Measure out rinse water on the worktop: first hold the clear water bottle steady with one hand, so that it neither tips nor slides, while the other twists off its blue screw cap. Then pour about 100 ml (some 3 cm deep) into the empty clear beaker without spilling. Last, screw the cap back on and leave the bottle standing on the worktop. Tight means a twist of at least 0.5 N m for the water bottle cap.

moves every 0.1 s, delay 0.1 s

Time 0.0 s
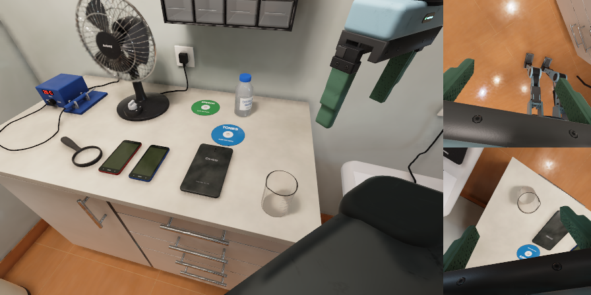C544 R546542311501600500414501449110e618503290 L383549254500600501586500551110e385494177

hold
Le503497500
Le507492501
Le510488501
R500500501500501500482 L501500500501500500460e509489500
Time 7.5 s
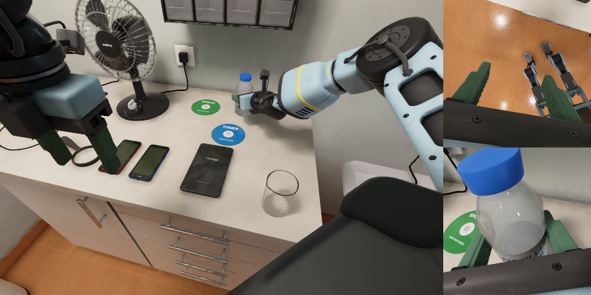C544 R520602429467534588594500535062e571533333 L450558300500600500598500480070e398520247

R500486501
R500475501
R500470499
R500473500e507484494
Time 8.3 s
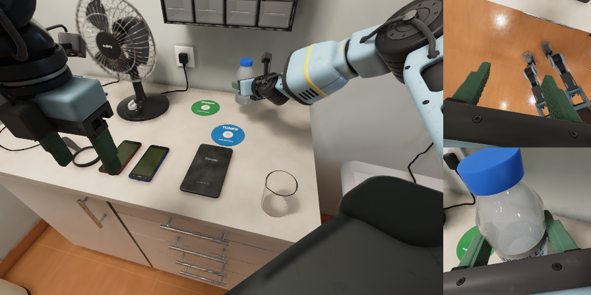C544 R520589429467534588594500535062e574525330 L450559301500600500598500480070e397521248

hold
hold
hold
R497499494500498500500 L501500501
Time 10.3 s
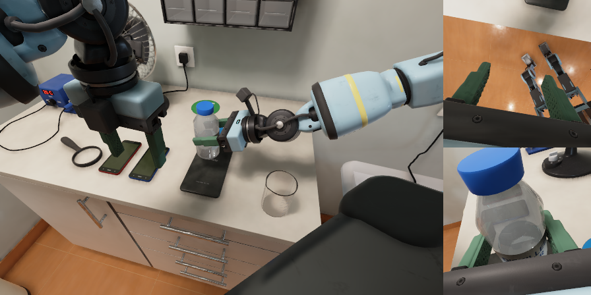C544 R483590351409534524526500597062e598533324 L465564310500600500595500469070e411523258

R478505446500481500500 L510503506500502500500
R478506445500482501500 L510503506500502500500
R479507446500482501500 L510504506500503500500
R481506452500483500500 L509504505
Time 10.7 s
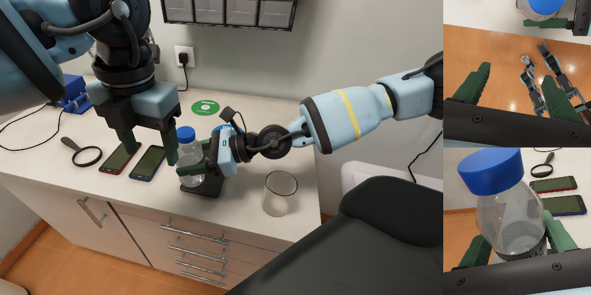C544 R473593328406534499498500600062e594541326 L470565313500600499594500466070e415524261

R484505459500486500500 L508503504501501500500
R489503470500490500500 L506502503501501500500
R493502480500494500500 L503501502500501500500
R497500490 L502500501
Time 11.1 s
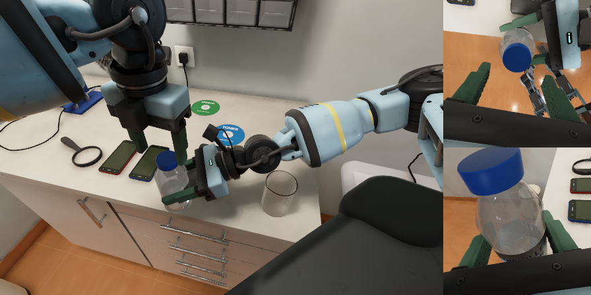C544 R468595314407534484483499598062e590548328 L472566314500600500593500464070e418525262

R499500497
hold
hold
L499505500500500500488
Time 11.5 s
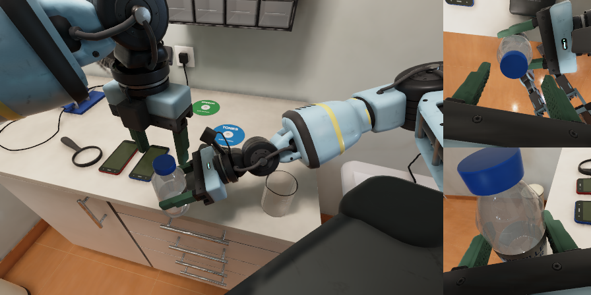C544 R468595313408534484482500598062e589547329 L472566314500600500593500464070e418525262

L498511501
L498515501
L498516501
L499514500e497505500
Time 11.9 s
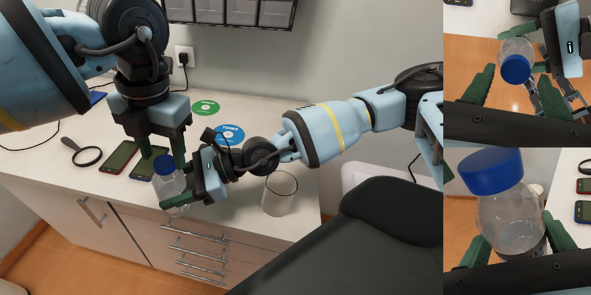C544 R468595313408534484482500598062e589547329 L472572315500600500593500464058e417528262

L500510500e499502500
L500504500
hold
L500501500
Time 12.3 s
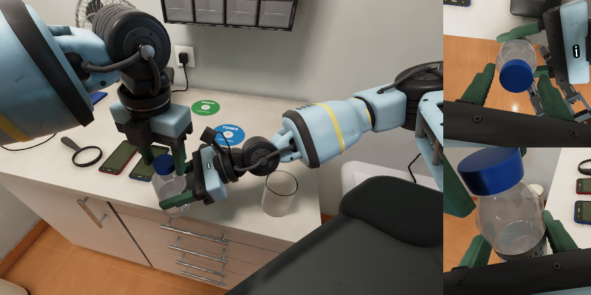C544 R468595313408534484482500598062e589547329 L471575315500600500593500464058e416528262

hold
L500500500500500500460
L500500500500500500460
L500500500500500500460
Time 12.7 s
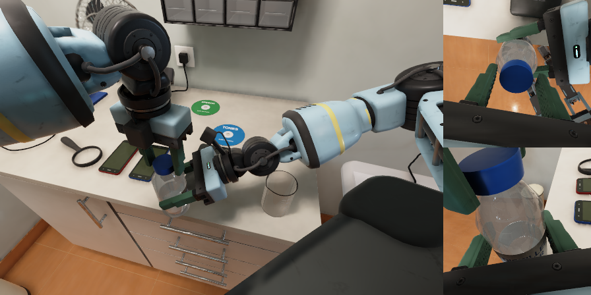C544 R468595313408534484482500598062e589547329 L471575315500600500593500464041e416528262

L501500499500500500460
hold
hold
hold
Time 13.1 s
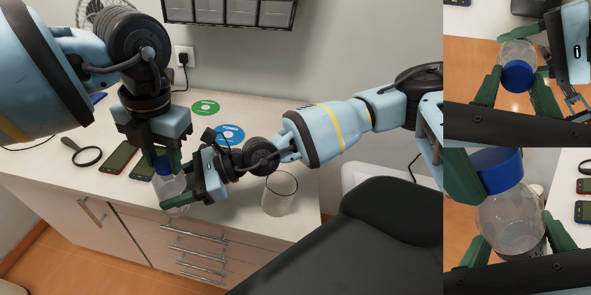C544 R468595313407534484482499598062e589547329 L472575315500600500593500465040e417528262

hold
hold
L500500500500490500500
L500500500500478500500
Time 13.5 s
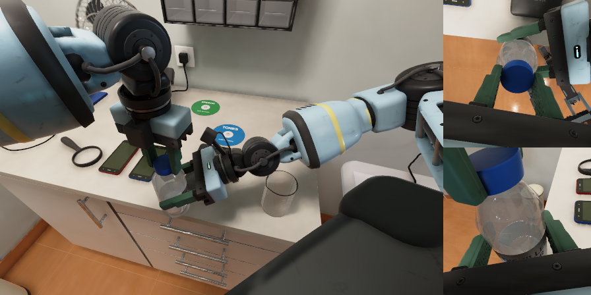C544 R468595313408534483481499598062e590548329 L471575314499600500595501468040e417528262

L501500501500462499500
R500501504500501500500 L501501502501449500500
R501505502 L501505501501443500500
L501505500500444500500e501492498
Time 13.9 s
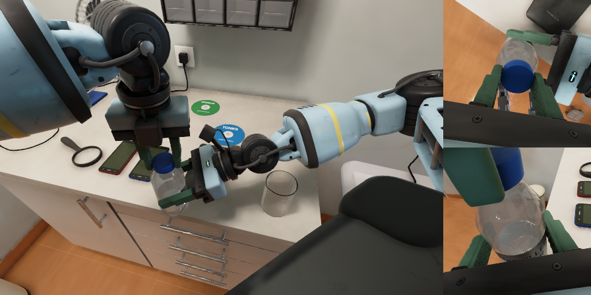C544 R467594313407534482481499598062e590550328 L471574315499600500595501533040e417526262

L501502500500445499500
L499498499501446500500
L499498498500446501500
L499499499499446501500
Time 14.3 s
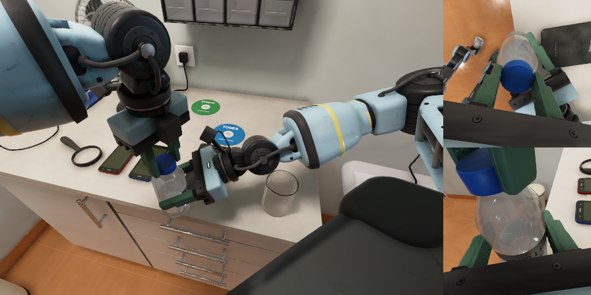C544 R468594313408534482481500598062e590549328 L472574315500600501541499591040e417522261

L500500499499446501500
L500500499500446501500e503488497
L499499498500446501500
L499499498499446500500
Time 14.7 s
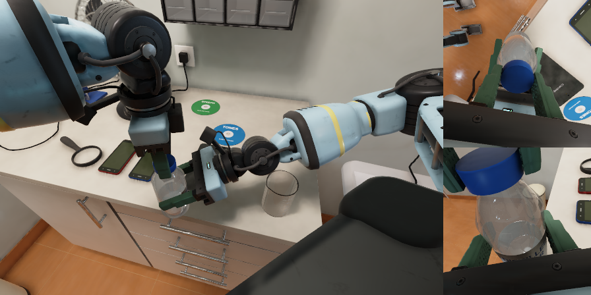C544 R468594313408534482481500598062e590549328 L472574315500600501463499593040e418518259

L499500498499446500500
L500500498498446500500
L500499498498446500500e507487498
L500499497498446500500
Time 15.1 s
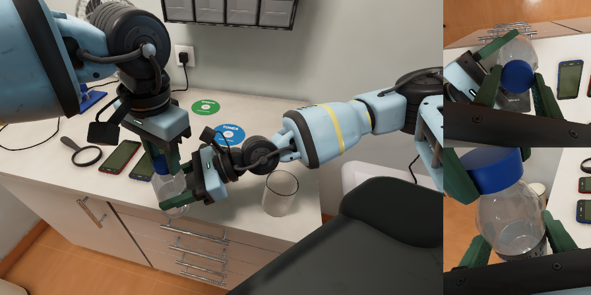C544 R468595313408535482481501598062e590549328 L472574315500600502407500537040e420513258

L500499497499446500500
L500500497498446500500
L500500497498446500500
L500500497498446500500
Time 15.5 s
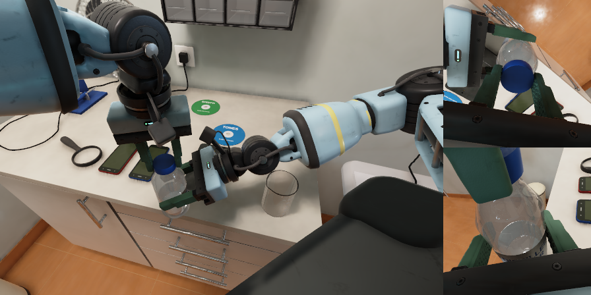C544 R468595313408535482481500598062e590548328 L472574315499600502409500458040e423508257

L501499497499446499500e510485497
L501499497499446499500
L501499497499446499500
L501500497498450499500
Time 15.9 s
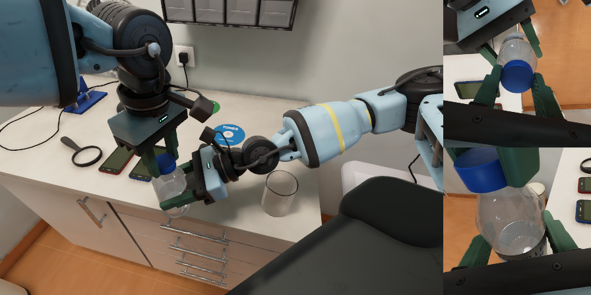C544 R468595313408535482481499598062e590548328 L472573315500600501477501403040e427502255

L500496498498469499500
L500493498499489500500
L500493498
L500496498
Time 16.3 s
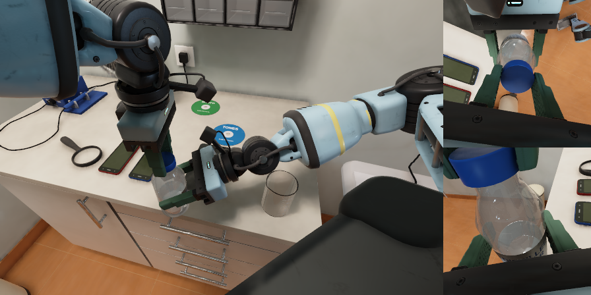C544 R468594313408534483481499598062e590548328 L472572315500600500495500400040e428500254

hold
hold
L500494498
R501500501499501500500 L500489498
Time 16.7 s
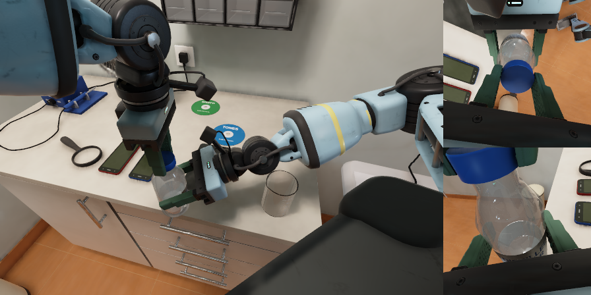C544 R468594313408534483481499598062e590548328 L472571315500600500495500400040e428500253

R505499503501501500500 L502485498501500501500
R511497506504500500500 L504484500503500501500
R521493512508500501500 L506486499506501501500
R530490516511500502500 L508490498508501501500
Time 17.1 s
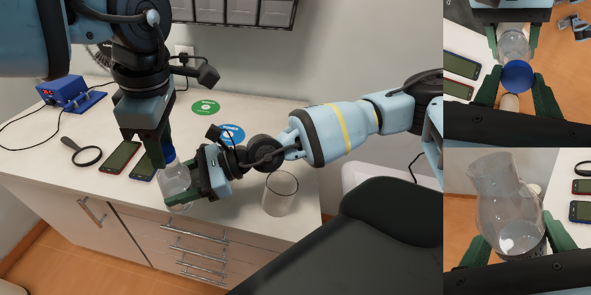C544 R473593316407535486482493598062e596549325 L473565314499600505495505400040e429496251

R537487520514499503500 L510493497509500502500
R542487523516499504500 L511494497509500502500
R546486527519499505500 L511495498509500501500e501491493
R548488527520500504500 L510495499509500501500e499494495
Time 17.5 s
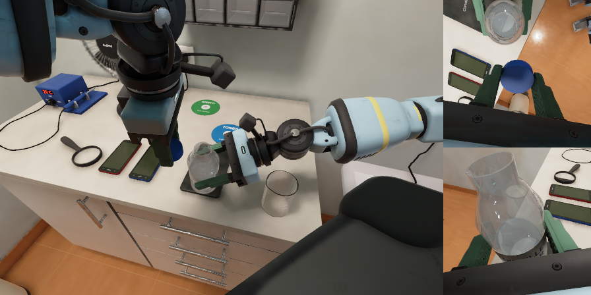C544 R490588326406533493483471594062e614549313 L478562313497598518494518402040e430491247

R545494526519500503500 L507496499507500501500e501495496
R544498525518500503500 L504497499504500501500
R544500526518500503500
R544503525518500503500e519504472
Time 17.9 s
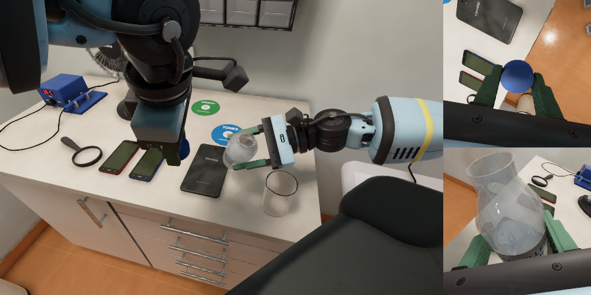C544 R509586337404529502485446583062e626549299 L480561313495597525494525403040e431489246

R538505521518500503500e515510476 Le499501500
R531505516518500503500e510514479
R523505512520499503500e508517482 L500499500501500500500
R516509505519500503500
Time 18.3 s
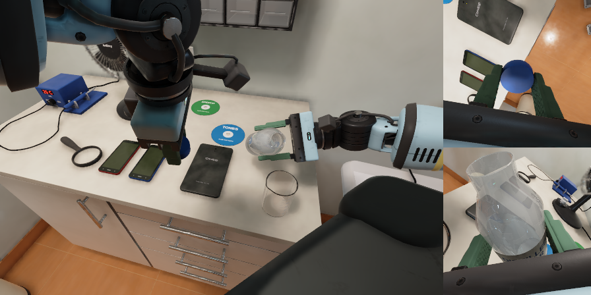C544 R523589344403522508488425565062e631554290 L480561313495597525494525403040e431489246

R506507501516500503500
R502506498514500502500e502515491
R500504498510500501500e501516492
R500502499506500501500
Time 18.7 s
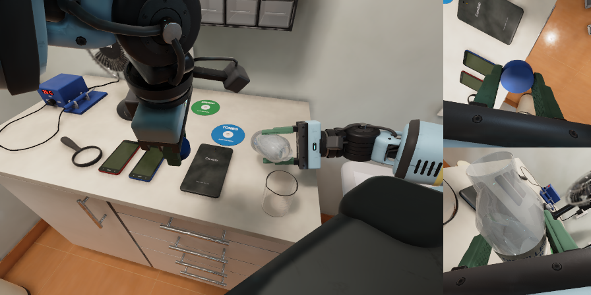C544 R525591343402517512491413549062e633561286 L480561313495597526494525403040e431489245

hold
R500500500501500500500
hold
hold
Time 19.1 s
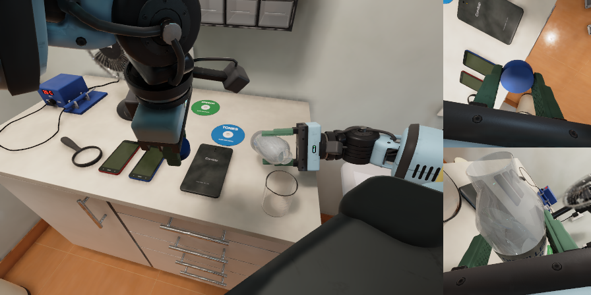C544 R525592343402516513491412546062e632562286 L480561313495597525494525403040e431489245

R499497499508500502500e500514493
R499495498516500503500e499528486
R499495498519500503500e497536482
R500495498519500503500e494538481
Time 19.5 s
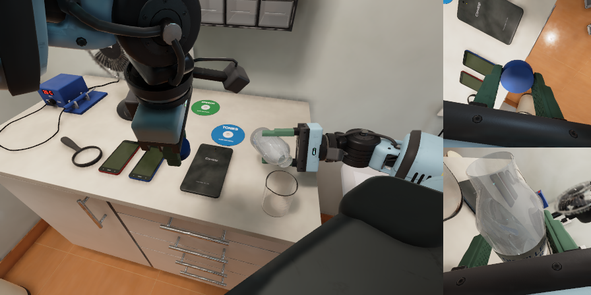C544 R524590343402509515495403525062e632572281 L480561313495597525494525403040e431489246

R500494498518500504500e491539481
R501494498517500504500e489538482
R501495499513500503500e490529487
R501495499508500501500e492518492
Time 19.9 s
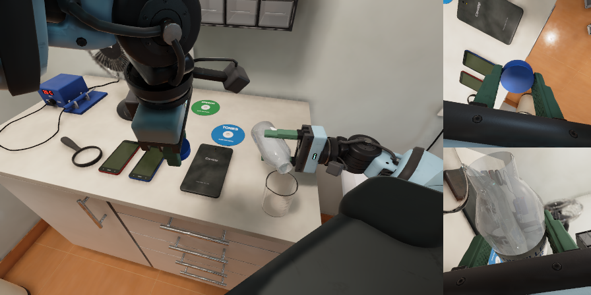C544 R524588342401501516500400503062e628587273 L480561313495597525494525403040e431489245

R500497499504500500500e495511495
R500499500502500501500e496508496
R500499500502500501500e496508497
Re496508497
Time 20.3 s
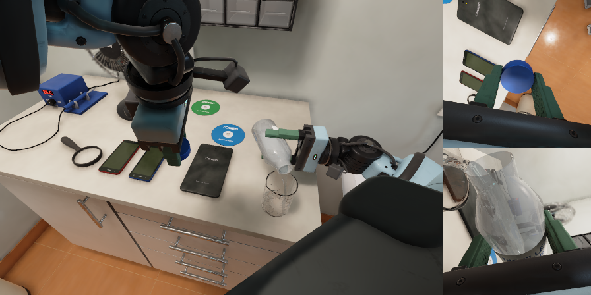C544 R524587342401500516500400500062e625591272 L480561313495597526494525403040e431489245

R500499499502500500500
R501498499e495508497
R501498500502500500500e494509496
R500498500e494509497
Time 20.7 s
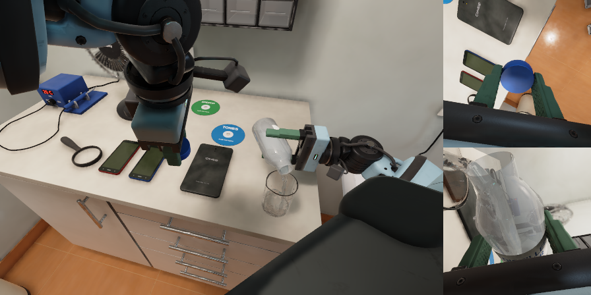C544 R524587342401499516500400497062e623595270 L480561313495597525494525403040e431489245

R500498500502500501500e495508497
Re495508497
R500498500502500500500e494508497
R500498500502500500500e494508497
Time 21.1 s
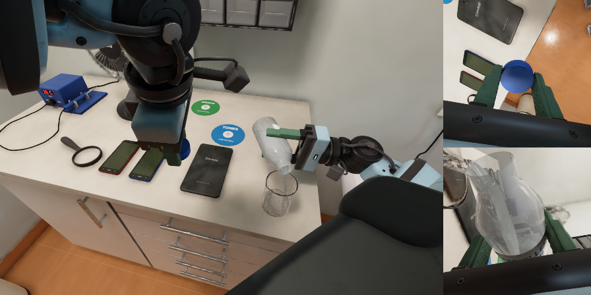C544 R524586342401498516501400495062e621598269 L480561313495597525494525403040e431489245

R500498499e494508497
R500499499501500501500e494509497
R500499499502500501500e494508497
R500498500502500500500e493508497
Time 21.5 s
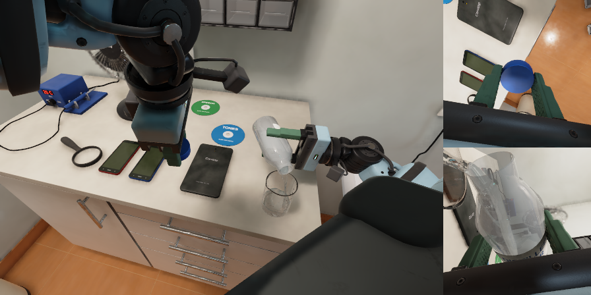C544 R524585341401497516502400492062e618602268 L480561313495597525494525403040e431489245

R500498500502500500500e493508498
R500499500502500500500e493509497
R501499500502500501500e493508497
Re495506498
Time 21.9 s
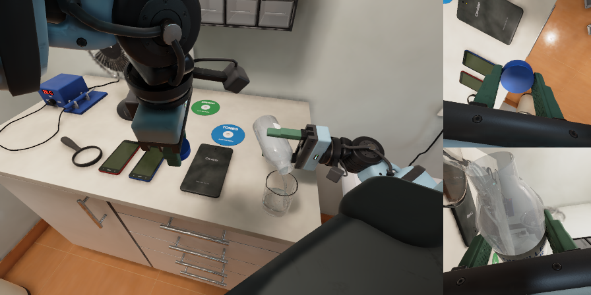C544 R524585342401496516502401489062e615605267 L480561313495597526494525403040e431489245

R500505501493500499500
R499510502486500497500
R499510502483500496500
R499508502482500497500
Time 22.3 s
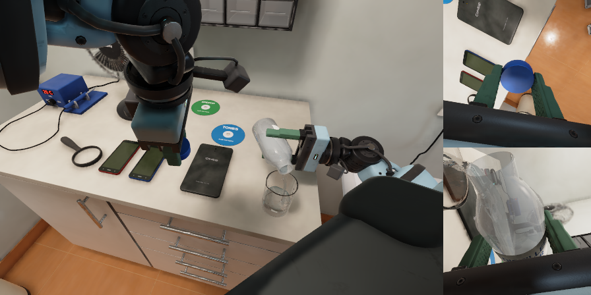C544 R524588342401502516499400506062e618602268 L480561313495597525494525403040e431489245

R499506502482500497500
R500505502482500497500
R500503501482500497500
R499503501483500497500
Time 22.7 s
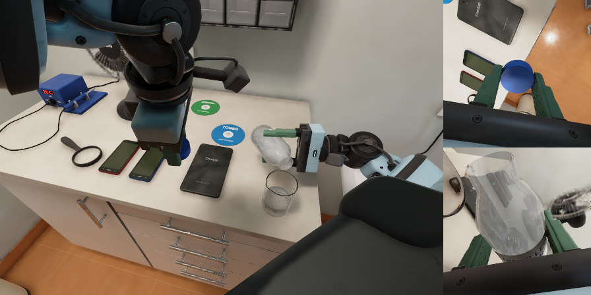C544 R524590343402512514493407536062e623594273 L480561313495597525494525403040e431489245

R499502501487500497500
R500500501492500498500
R500500500
R500500500499500500500
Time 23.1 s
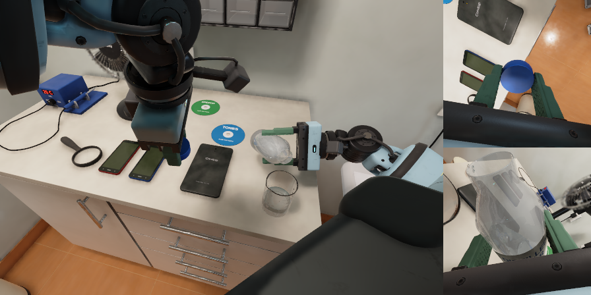C544 R524591343402516513491412546062e625589276 L480561313495597525494525403040e431489245

hold
hold
R500499500498500500500
R500497501496500499500
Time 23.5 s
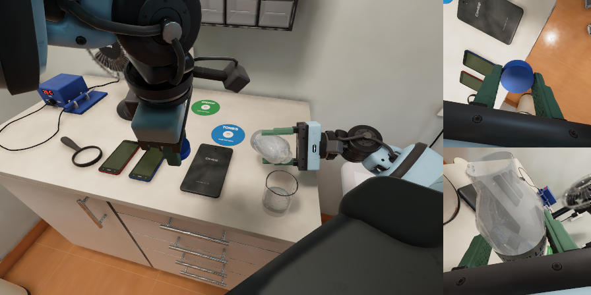C544 R524591343402517512491413548062e626589276 L480561313495597525494525403040e431489245

R500496502492500498500
R498495502489500498500
R495493500485500498500
R491493497483500497500
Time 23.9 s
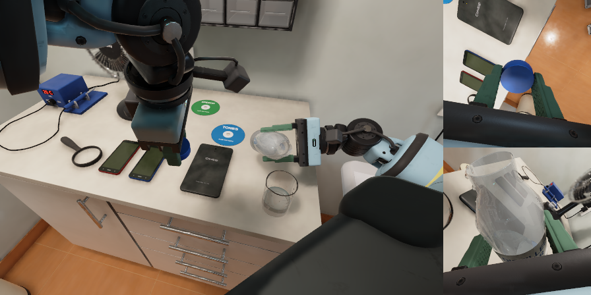C544 R523589344403521509489422561062e628582281 L480561313495597525494525403040e431489245

R482494492483500497500
R474494487483500497500
R472495486486500498500
R474497486489500498500
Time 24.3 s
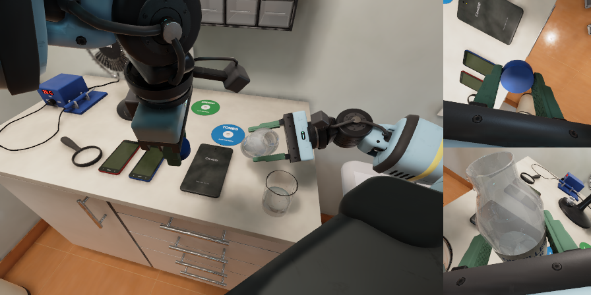C544 R514586339404527503485440578062e628569291 L480561313495597525494525403040e431489245

R477498487491500498500
R478498487491500499500e492488517
R477499487491500499500e489504514
R476500487491500499500e487516512
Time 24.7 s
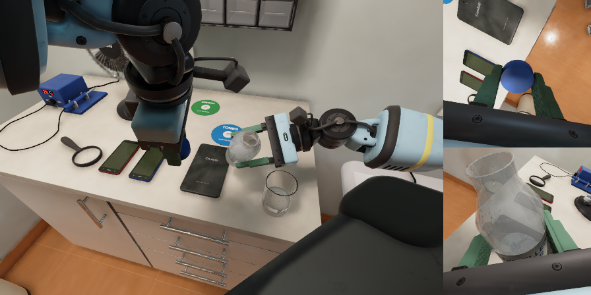C544 R503586334405530499484452586062e624564299 L480561313495597526494525403040e431489246

R476501486490500498500e485522511
R471503483488500498500e479528513
R463506479485500498500e471532516
R458510476483500497500e465534518
